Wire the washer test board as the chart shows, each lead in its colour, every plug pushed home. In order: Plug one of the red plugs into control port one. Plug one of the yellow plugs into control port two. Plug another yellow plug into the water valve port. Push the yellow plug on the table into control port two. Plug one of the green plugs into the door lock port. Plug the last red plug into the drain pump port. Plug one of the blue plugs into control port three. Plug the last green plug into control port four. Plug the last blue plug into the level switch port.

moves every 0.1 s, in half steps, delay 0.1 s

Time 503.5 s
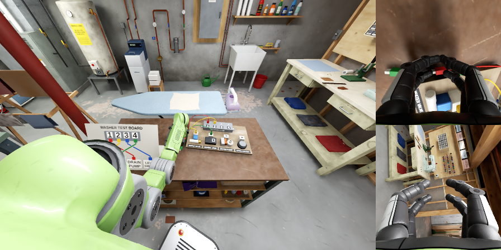C545 R678550284580511559521403489030t518477647i518523647m482523647r482477647e579600228 L485686395499597522522478595000t519507642i518498640m482480645r482520646e467628306

Lt500482491i500522487m500539480r500462480
L498504498498500500500t500484491i500521487m500537481r500463480
Lt500485492i500520489m500533484r500464481
Lt500487493i500517490m500530486r500466483
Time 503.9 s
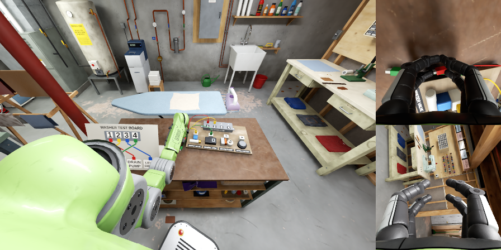C546 R683553286580511559521403489030t518477647i518523647m482523647r482477647e584603230 L490688397500598522522478595000t519507643i518497641m482482645r482522647e472630308

L494502500t500489494i500515492m500527488r500468485
L490500500t500496498i500506497m500518494r500478491
L482498502t500503501i500496502m500509498r500488496
L472496502t500507502i500491504m500503500r500493498
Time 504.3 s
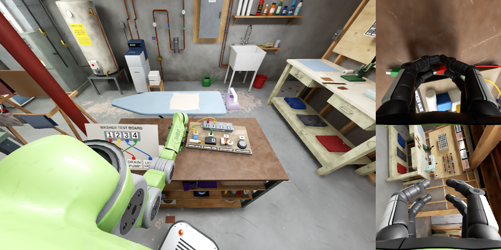C545 R678551284580511559521403489030t518477647i518523647m482523647r482477647e579600228 L483686396500598522522479595000t519509644i518496642m482482645r482522647e466628306

L466498502
L462498502t500501500i500498500m500509497r500488496
L464500502t500491496i500512494m500520493r500478492
L470502502t500482491i500524486m500531485r500467484
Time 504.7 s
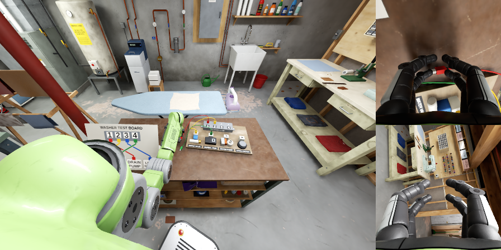C545 R678550284580511559521403489030t518477647i518523647m482523647r482477647e579600228 L475686396500598522522479595000t519509643i518495642m482482646r482522647e464628306

L480504502t500481490i500526484m500536481r500462480
L488506500t500486493i500520488m500533483r500463481
Lt500496497i500507495m500522490r500473488
Lt500512502i500486503m500503498r500493496
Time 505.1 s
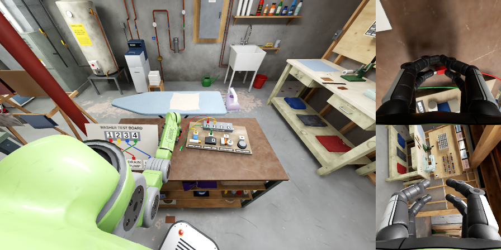C545 R678551284580511559521403489030t518477647i518523647m482523647r482477647e579600228 L473686397500598522522478595000t519508643i518497641m482483645r482522647e463629307

Lt500522504i500473506m500490501r500505499
Lt500521504i500473506m500488502r500507499
Lm500488502r500508501
Li500493501m500494501r500507501
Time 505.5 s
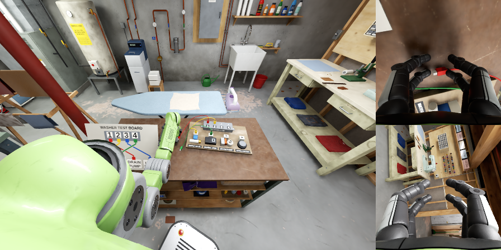C545 R678551284580511559521403489030t518477647i518523647m482523647r482477647e579600228 L473687397500598522522479595041t519529646i518472646m482473647r482527646e462629306

Lt500501500m500499500r500505501
Lt500499500
L500490500r500499500
L498480500i500501500
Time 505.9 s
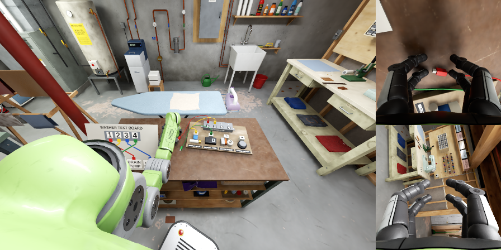C545 R678550284580511559521403489030t518477647i518523647m482523647r482477647e579600228 L473686396499598522522479595043t519530646i518470647m482471647r482532647e463628306

L498466498r500497500
L498456498t500499500
L500450500
L500454498
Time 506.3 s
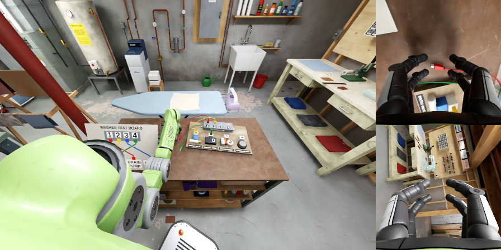C545 R678550284580511559521403489030t518477647i518523647m482523647r482477647e579600228 L473676396500598522522479595042t519529646i518471647m482471647r482529647e463626307

L500466498
L498478498
L498490498
hold
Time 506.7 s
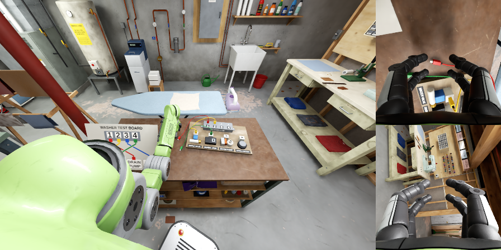C545 R678550284580511559521403489030t518477647i518523647m482523647r482477647e579600228 L473673396499598522522479595041t519528646i518471647m482471647r482529647e463625307

hold
L500490500500508500500t500497500i500504500m500503500r500497500
L500484504498520502500t500496500i500505500m500505500r500495500
L500488506496532502500t500496500i500505500m500505500r500495500
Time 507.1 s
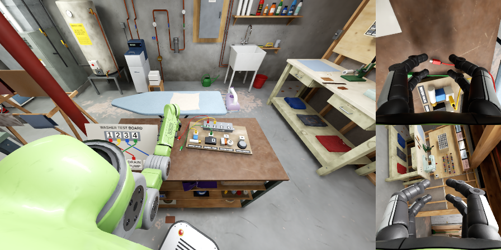C545 R678550284580511559521403489030t518477647i518523647m482523647r482477647e579600228 L473671397501598521532480593035t519525646i518474647m482474647r482526647e463624308

L504496510494542504500t500497500i500506499m500506499r500494499
L506500512494552506500t500488496i500519494m500518494r500482494
L506502512494558504500t500497500i500505499m500505499r500495499
L506504510492560504500t500501501i500497501m500497501r500503501
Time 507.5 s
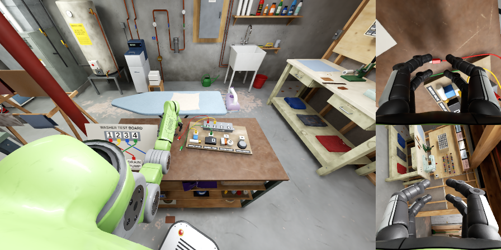C545 R678550284580511559521403489030t518477647i518523647m482523647r482477647e579600228 L474671400504599515562485577015t519517644i518487644m482486643r482514643e463619314

L508502510492560506500
L510502508494560506500
L510502508494560504500
L510502506494560504500
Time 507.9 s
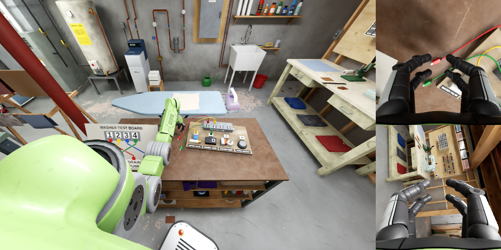C545 R678550284580511559521403489030t518477647i518523647m482523647r482477647e579600228 L477672402505600506593493537029t519522647i518478646m482478646r482522646e464614320

L510502506494560504500
L510504504494560506500
L510504504494560506500
L510504502492560506500
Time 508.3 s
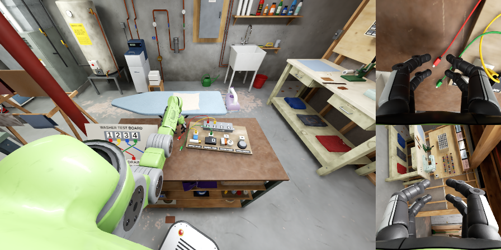C545 R678550284580511559521403489030t518477647i518523647m482523647r482477647e579600228 L479673403503600500600497498029t519522647i518478646m482478646r482522646e466608326

L510504500492560506500
L510506496494554504500
L508506496496546502500
L504508496498532502500
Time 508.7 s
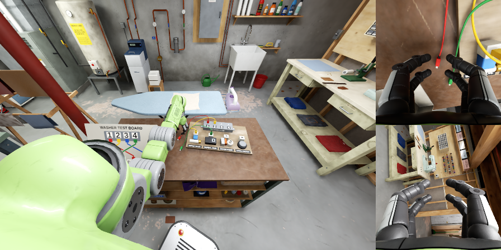C545 R678550284580511559521403489030t518477647i518523647m482523647r482477647e579600228 L481675403498600495591500458029t519522647i518478646m482477646r482522646e469602330

L502510494498520502500
L500506496
L498502498500502500500
L498500498
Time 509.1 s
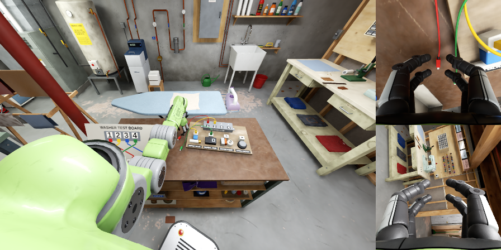C545 R678550284580511559521403489030t518477647i518523647m482523647r482477647e579600228 L481677402497600494587500450029t519522647i518478646m482477646r482522646e469602331

hold
Lt500497500i500502500m500502500r500498500
L500506496t500496499i500505499m500504499r500496499
L498516494t500487496i500519494m500518494r500482494
L498526494502500498500t500499500i500501500m500501500r500499500
